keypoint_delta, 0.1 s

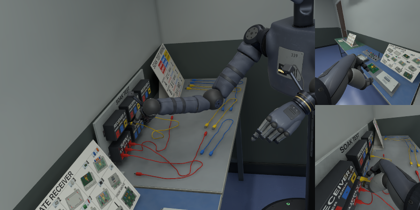R -220 776 1485, -63 74 23, 33 0 94, 4, tips 17 33 125, 16 57 127, 6 45 62, -10 43 56, -22 42 51. L 206 570 908, -61 75 27, 59 21 78, 11, tips 15 -29 124, 15 -65 126, 6 -43 74, -10 -41 66, -22 -39 60. Base. Camera 953, -6 43 90, 99 15 0

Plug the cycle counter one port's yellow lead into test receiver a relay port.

R500500500502500505499500496t501514496i503486495r499499500l501499501 L500500500503501504497499497t500501500i500500500m500500500r500500499l500500500 B500500500
